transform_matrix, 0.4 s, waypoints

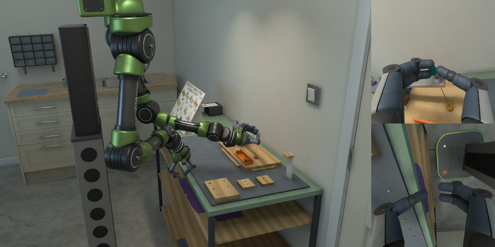R 276 -43 36, 0 4 -100, -100 0 0, 19, tips 0 -18 130, 12 17 131, -12 17 131. L 698 17 176, 96 26 -2, 23 -87 -43, 4, tips 0 13 129, 12 -7 130, -12 -10 131. Base. Camera -46 -1343 778, 24 91 -34, 96 -27 -3
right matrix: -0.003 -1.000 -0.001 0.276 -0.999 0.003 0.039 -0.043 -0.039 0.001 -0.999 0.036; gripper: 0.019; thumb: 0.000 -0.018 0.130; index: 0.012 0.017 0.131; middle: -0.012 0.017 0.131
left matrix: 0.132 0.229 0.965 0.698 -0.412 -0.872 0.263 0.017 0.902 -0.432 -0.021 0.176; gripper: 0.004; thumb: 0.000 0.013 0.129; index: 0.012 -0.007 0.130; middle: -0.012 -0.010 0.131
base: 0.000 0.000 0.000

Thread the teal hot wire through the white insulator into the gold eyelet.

right matrix: -0.003 -1.000 -0.001 0.276 -0.999 0.003 0.037 -0.043 -0.037 0.001 -0.999 0.036; index: 0.012 0.017 0.130; middle: -0.012 0.018 0.131
left matrix: 0.130 0.230 0.965 0.699 -0.420 -0.869 0.263 0.018 0.898 -0.439 -0.016 0.176; gripper: 0.000; thumb: 0.000 0.010 0.128; index: 0.012 -0.006 0.129; middle: -0.012 -0.006 0.129
